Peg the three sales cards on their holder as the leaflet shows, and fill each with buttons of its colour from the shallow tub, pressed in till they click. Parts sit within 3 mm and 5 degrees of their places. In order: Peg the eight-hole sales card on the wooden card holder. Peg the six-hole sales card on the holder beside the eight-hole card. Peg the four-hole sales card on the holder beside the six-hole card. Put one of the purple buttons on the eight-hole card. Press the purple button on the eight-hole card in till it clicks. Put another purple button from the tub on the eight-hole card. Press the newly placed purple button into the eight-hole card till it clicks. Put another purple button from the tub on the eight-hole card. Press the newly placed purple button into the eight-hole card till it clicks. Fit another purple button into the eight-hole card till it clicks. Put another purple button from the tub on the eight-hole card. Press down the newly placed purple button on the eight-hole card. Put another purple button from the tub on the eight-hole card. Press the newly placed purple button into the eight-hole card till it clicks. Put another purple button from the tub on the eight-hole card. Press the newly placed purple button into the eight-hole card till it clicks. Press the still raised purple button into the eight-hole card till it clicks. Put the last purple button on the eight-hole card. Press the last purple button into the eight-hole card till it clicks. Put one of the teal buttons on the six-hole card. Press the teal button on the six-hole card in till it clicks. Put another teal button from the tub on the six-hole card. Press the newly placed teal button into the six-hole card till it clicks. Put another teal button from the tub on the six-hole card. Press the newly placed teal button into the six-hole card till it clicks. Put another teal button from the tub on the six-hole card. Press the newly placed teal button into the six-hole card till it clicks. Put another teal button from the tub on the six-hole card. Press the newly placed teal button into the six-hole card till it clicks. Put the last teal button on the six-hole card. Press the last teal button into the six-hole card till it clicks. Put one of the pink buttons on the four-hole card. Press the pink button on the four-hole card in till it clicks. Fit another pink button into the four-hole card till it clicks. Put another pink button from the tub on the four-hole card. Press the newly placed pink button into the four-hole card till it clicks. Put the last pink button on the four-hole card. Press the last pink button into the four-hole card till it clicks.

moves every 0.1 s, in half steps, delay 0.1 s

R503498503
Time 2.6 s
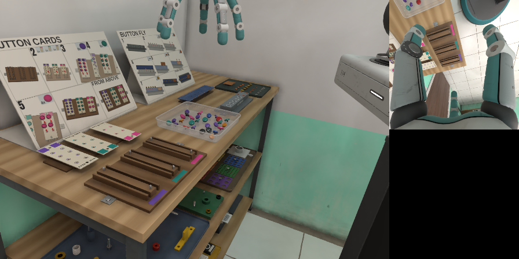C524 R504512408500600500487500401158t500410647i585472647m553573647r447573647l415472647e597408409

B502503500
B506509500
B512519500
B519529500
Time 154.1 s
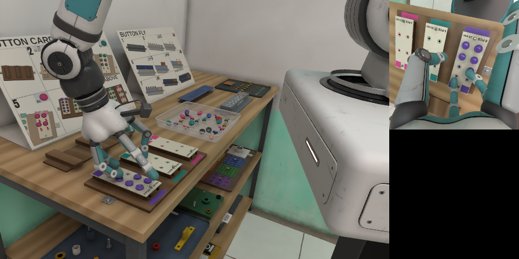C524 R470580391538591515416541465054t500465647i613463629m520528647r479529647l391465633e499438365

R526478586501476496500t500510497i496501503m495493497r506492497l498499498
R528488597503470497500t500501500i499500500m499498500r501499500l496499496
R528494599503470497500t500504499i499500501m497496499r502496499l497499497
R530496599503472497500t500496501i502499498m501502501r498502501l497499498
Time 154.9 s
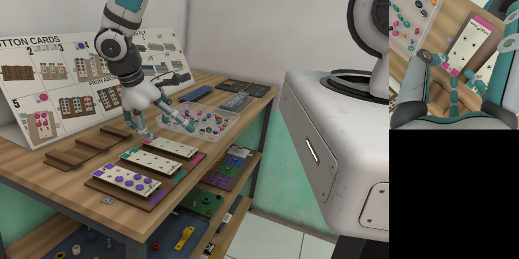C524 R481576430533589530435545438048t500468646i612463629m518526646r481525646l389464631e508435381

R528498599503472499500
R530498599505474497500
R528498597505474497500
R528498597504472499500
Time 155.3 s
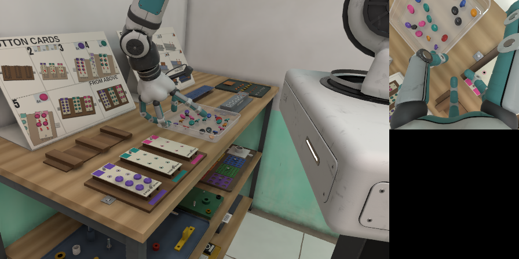C524 R487576452528588538449547428048t500468646i613464629m519526646r481526646l388464629e513436389

R528498599504472499500
R530498599504472499500
R528498599506472500500
R528498597506472500500
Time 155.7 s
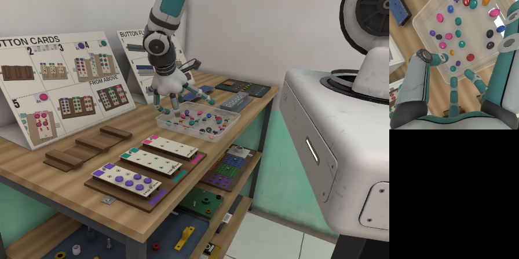C524 R493576476519587545467549419048t500468646i613464629m519526646r481526646l388464629e520440401

R528500597504472499500
R528500599504472499500
R529504595504472499500
R524512583506476500500
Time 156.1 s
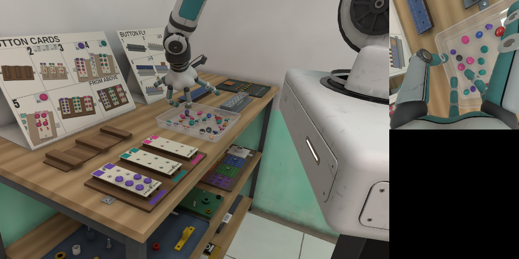C524 R497577494511586550483551416048t500468646i613464629m519526646r481526646l388464629e525443407

R519518567504482501500
R512522542502490501500
R509522519
R503514505
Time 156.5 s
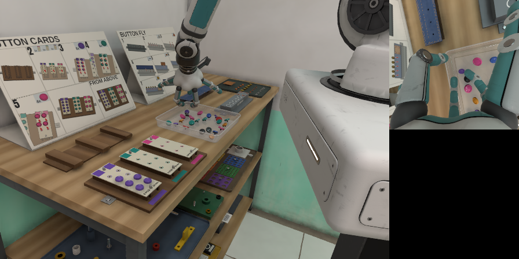C524 R501581507506585552492552415048t500468646i613464629m519526646r481526646l388464629e529450415

hold
hold
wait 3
R499496496
R500496494
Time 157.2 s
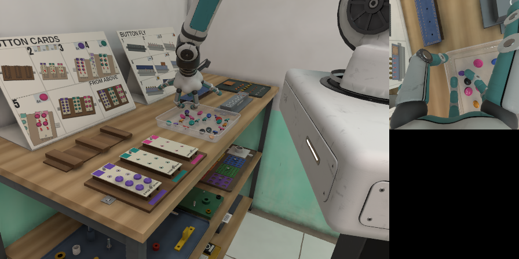C524 R501583507505585552492553415048t500468646i613464629m519526646r481526646l388464629e529452416

hold
hold
hold
R503512503
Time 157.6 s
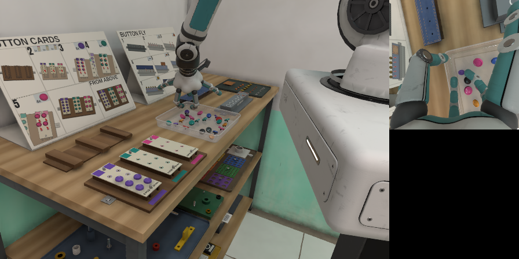C524 R501582507505585552492553415048t500468646i613464629m519526646r481526646l388464629e529451415

R504524508
R504524508502502501500
R502514501t500501500m500499500r501500500
R501506496r500501500
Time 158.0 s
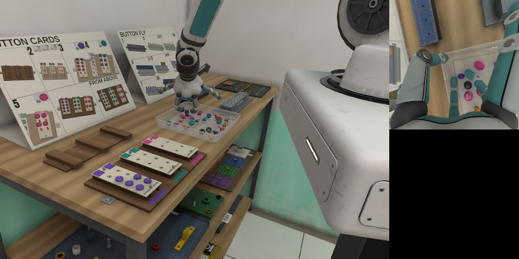C524 R501587508506585553491553416048t500468646i613464629m519526646r481526646l388464629e528455417

R500504494t500502499i498501502m499498499r501499499l503501502
R500502494t500501500i500499500m500499500r500500501l499500500
R500502494t500504500i501500500m498497500r502497500
R500502492t500507501m496495501r504494501
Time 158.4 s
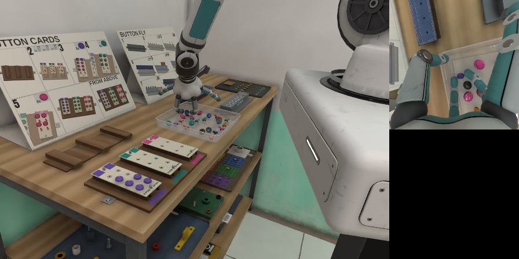C524 R501588508506585553491553416046t500469646i612463629m518525646r482526646l389464630e528456417

R500504492t500510500m494492500r506492500
R500502494t500511500i499500501m493491500r507491500
Rt500501499i499500500m499499499r501500499l501500501
Ri498500502l505501504
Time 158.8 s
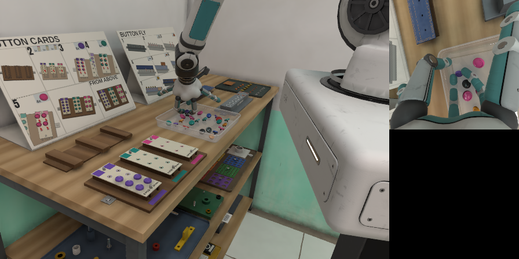C524 R500589507506585553491553416028t500480646i612464630m515517647r485517647l387464629e527456417

Ri497501503l506502505
Rt500502499i494502505m497499499r503499499l506502505
Ri496501503l504501504
Ri498501501l504501503
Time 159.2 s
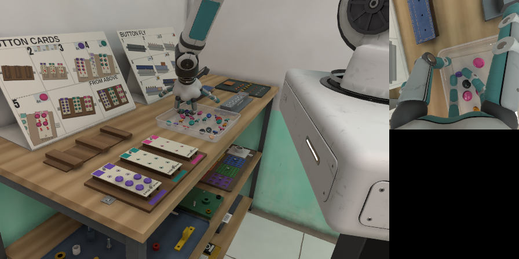C524 R501589507506585553491553416031t500478645i608465634m515519646r485519646l393465634e527456417

Ri497501502
Rl501500501
Rl501500500
Rl501500501
Rl501500500
Rl500501500
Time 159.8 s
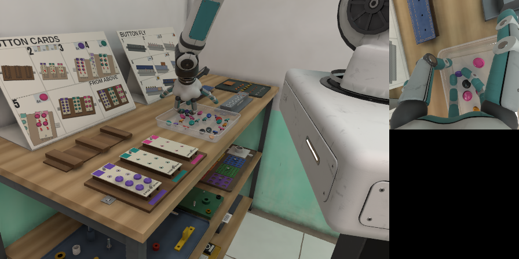C524 R500589507506585553491553416029t500480645i604466636m515518646r485518646l396466637e527456417

R503496499
R503494499
R501490496
R501486496l500499500
R501476498
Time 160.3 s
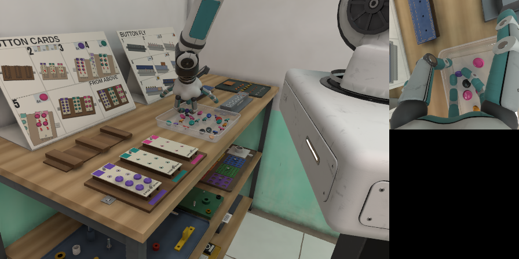C524 R501588506506585553491553416029t500480645i604466636m515518646r485518646l396467637e527456417

R503470499
R503478499
hold
R501496498
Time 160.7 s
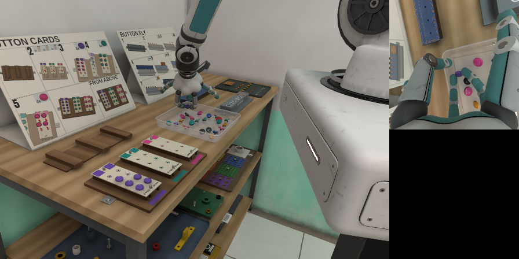C524 R501584506506585553491553416029t500480645i604466636m515518646r485518646l396466636e528452416

R501496498
hold
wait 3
R499476489
R494454473497502501500
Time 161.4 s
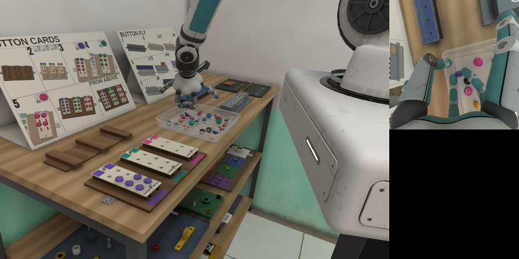C524 R501584507506585553491553416029t500480645i604466636m515518646r485518646l396466637e528452416

R485450441493512502500
R479464412489520501500
R474478396487524502500
R473490391487524502500
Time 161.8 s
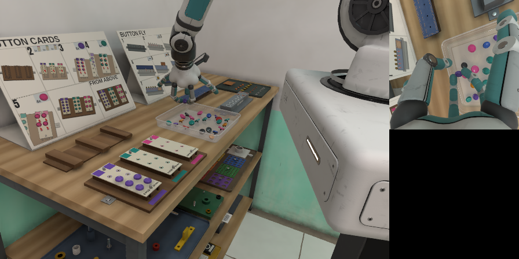C524 R498575495509587549484550415029t500480645i604466636m515518646r485518646l396466637e527443408

R476498390489524503500
R476500390489524503500
R476500390488522505500
R476500390488522505500
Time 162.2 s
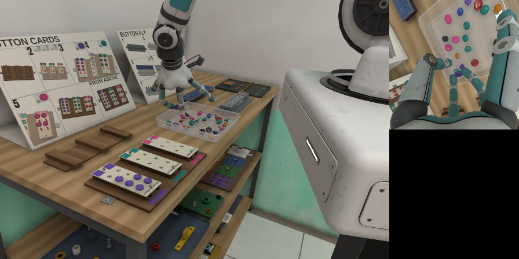C524 R492574472514591540469542415029t500480645i604466636m515518646r485518646l396466637e522437399

R476500390488522505500
R474502389488522505500
R476502390487522507500
R476500390487524507500
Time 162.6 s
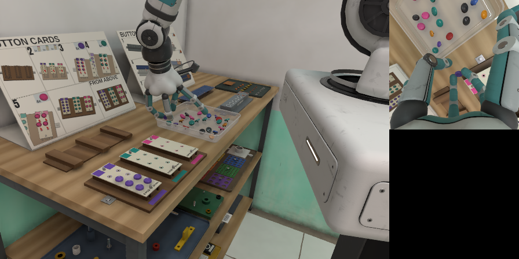C524 R486575449517594530454535418029t500480645i604466636m515518646r485518646l396466637e518432390

R475500392489524507500
R475502392489522507500
R475502392489522507500
R476502390489522507500
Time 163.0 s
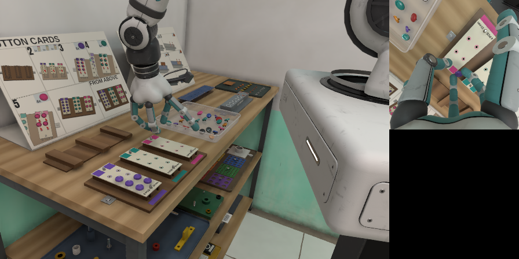C524 R481575426516596521439527425029t500480645i604466636m515518646r485518646l396466637e516429381

R476504390489524509500
R476508394491524510500
R480514408491520508500
R484520424494514506500
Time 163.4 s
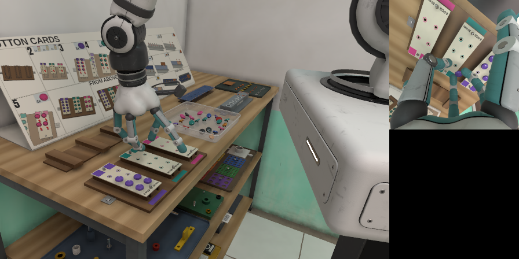C524 R475576400513598512425518436029t500480645i604466636m515518646r485518646l396466637e512426370

R490526451494508505500
R495526475
R499518491
hold
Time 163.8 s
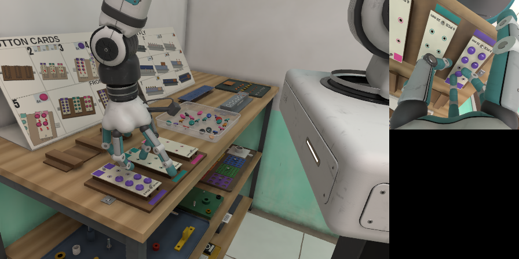C524 R473582391511599508421514440029t500480645i604466636m515518646r485518646l396466637e509429369

hold
hold
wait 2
R503500503
hold
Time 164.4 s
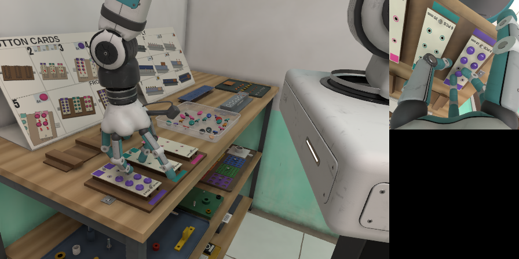C524 R473582390511599508421514440029t500480645i604466636m515518646r485518646l396466637e509429369

R501498503
hold
hold
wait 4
R502508501
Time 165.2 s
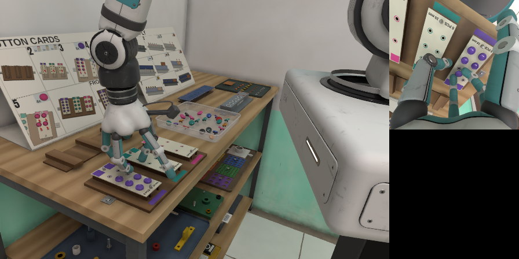C524 R473582391511599508421514440029t500480645i604466636m515518646r485518646l396466637e509429369

R504516499
R503514499
R502508501
hold
